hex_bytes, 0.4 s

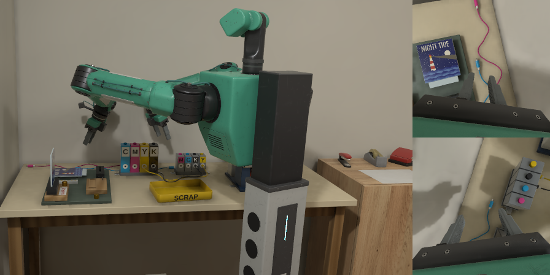R -176 474 2090, 32 91 27, 65 0 -76, 69. L -510 500 1995, -41 91 7, 17 0 99, 28. Base. Camera 637, 1 22 98, 100 -6 0

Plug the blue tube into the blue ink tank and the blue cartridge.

78180DA836837FCB215967CF808A079278045A6BDD800800800
